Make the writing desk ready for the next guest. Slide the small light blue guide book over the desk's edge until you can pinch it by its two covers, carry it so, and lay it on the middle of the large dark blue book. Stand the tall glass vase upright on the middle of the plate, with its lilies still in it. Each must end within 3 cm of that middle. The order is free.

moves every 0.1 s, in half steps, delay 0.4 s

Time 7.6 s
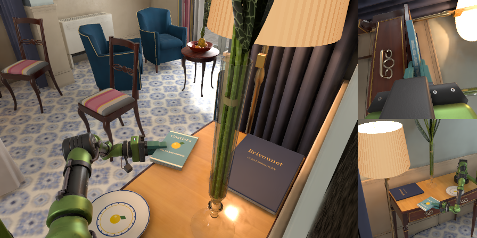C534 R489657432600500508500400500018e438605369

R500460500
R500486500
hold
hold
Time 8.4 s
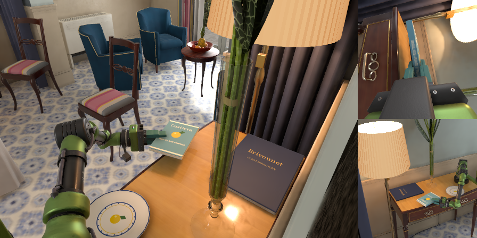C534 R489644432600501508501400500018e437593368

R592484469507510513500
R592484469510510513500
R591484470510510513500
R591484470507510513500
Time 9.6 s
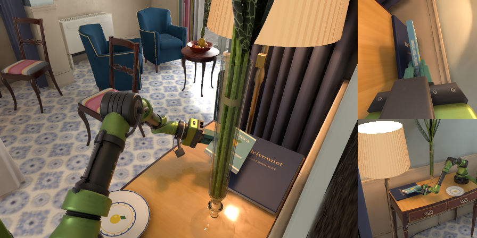C534 R544635415595530492528406480018e474569360

R545530485503502505500
R522528492
R507516498
hold
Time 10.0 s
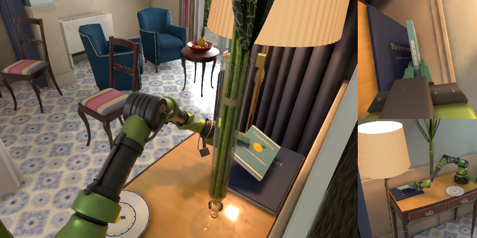C534 R562637409592538488534410474018e485571357

hold
hold
hold
R500500500500500500534
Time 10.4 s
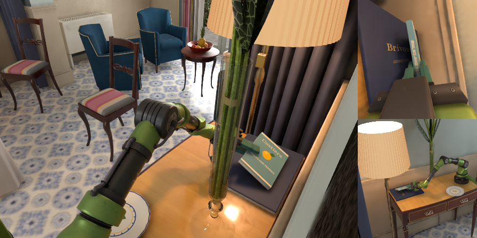C534 R567642407591540488536411472018e488573357

hold
hold
hold
hold
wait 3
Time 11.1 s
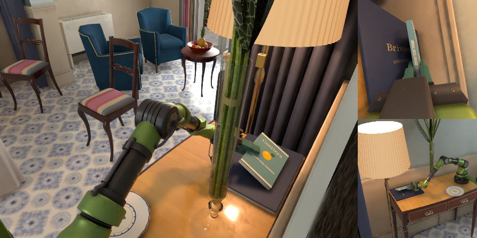C534 R567642407591541488536411472028e488573357

R500500500502500501500
R499506502507500508500
R497510503513502516500
R493516505518500522500
R489518507520500526500
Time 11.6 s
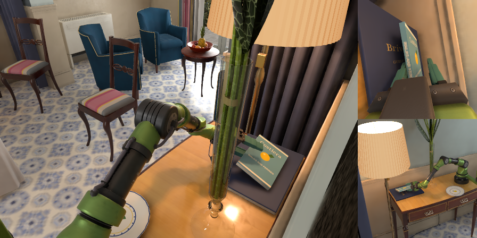C534 R567642407591540488536411472052e488573357

R482516513520500526500
R475512521517500521500
R470506525508500512500
R471500523
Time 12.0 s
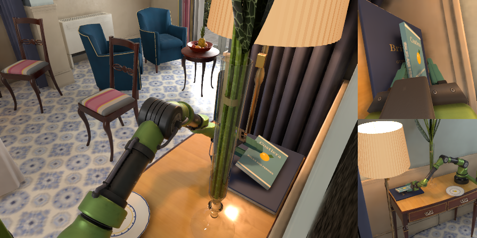C534 R566644408585553493547420463052e492570353

R480500515
hold
hold
hold
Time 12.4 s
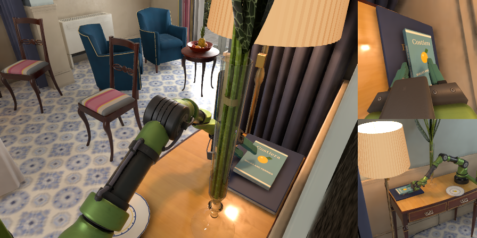C534 R561646413577564498557430456052e492569352

R486474499489494501500
R468448495476488504505e487468487
R454438484464484507500
R446442465455482508512
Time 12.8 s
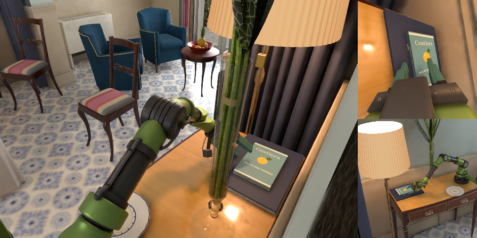C534 R559646414577564498557430456052e491569353

R439450451453480508500
R438460443451478507507
R438462440451478507500
R438462440451480507507
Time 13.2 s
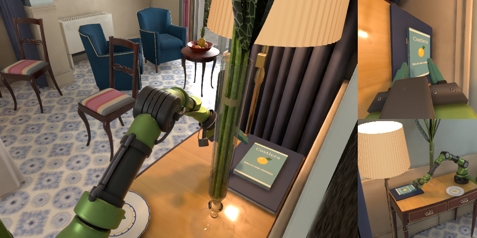C534 R550634410575565491563425482063e487560349

R438460440451480507500
R438460440450480508507
R438462440450480508500
R438462440451480507506
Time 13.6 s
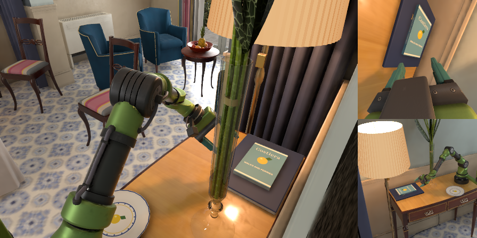C534 R536625397575564480567428520077e478549343

R442460438449480506500
R449458436449480506504
R458458431451480507500
R469460427451480507500
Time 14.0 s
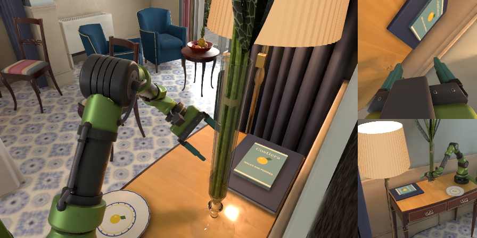C534 R523616384576558470564446555090e470541336

R486460422453480508500
R500462420457482506500
R506472435466486504500
R505482455478490502500
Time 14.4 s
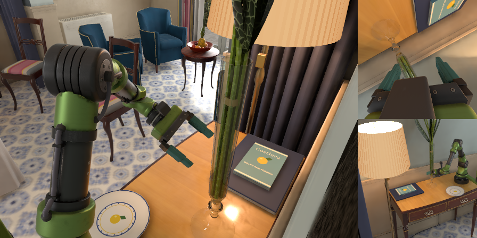C534 R513607369579549462554474580094e463535327

R503490477489496501500
hold
hold
hold
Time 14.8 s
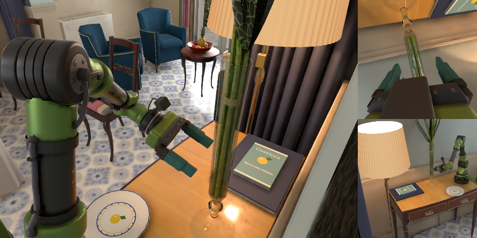C534 R514601355582541460544498590094e460530316

R520506491
R542510480500500500492
R553510473
R555508473500500500486
R548506475
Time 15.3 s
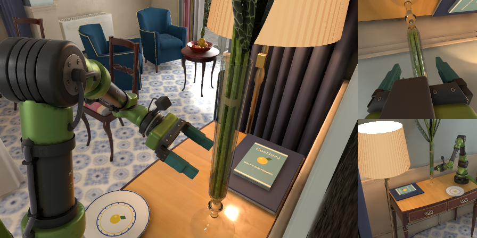C534 R514600354582541460544499590094e460530315

R535504482
R519502489
hold
hold
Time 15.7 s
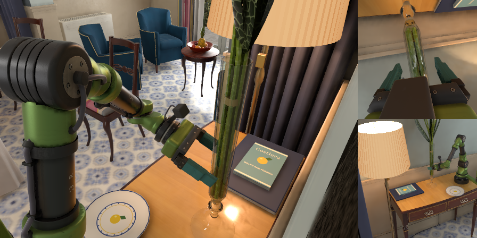C534 R526603348582541459544500590080e462530314

R499498502500500500460
R500498500500500500460
R500500500500500500460
hold
